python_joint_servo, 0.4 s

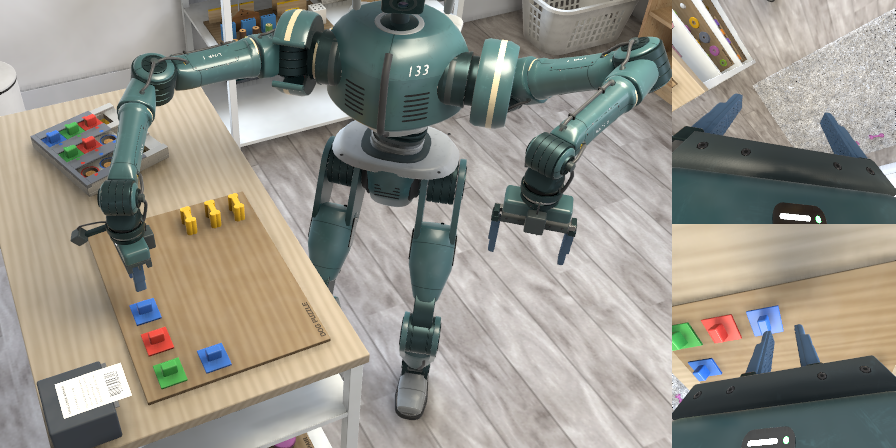R joints 98 47 -112 65 -78 79 62, 559 -385 926, -2 0 -100, -73 -68 1, 30. L joints -33 129 36 100 121 -82 30, 441 327 1086, 0 0 -100, 0 100 0, 110. Torso joints 390. Base. Camera 1539 248 2092, -72 -18 -67, -26 97 2
right.servo_j([1.718, 0.824, -1.952, 1.130, -1.357, 1.386, 1.086])
right.gripper.move(0.030)
left.servo_j([-0.577, 2.252, 0.633, 1.743, 2.112, -1.426, 0.530])
left.gripper.move(0.110)
torso.move(0.390)
base.move(0.000, 0.000, 0.000)

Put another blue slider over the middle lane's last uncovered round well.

right.servo_j([1.676, 0.718, -1.934, 0.999, -1.337, 1.379, 1.097])
left.servo_j([-0.577, 2.251, 0.633, 1.744, 2.112, -1.426, 0.530])
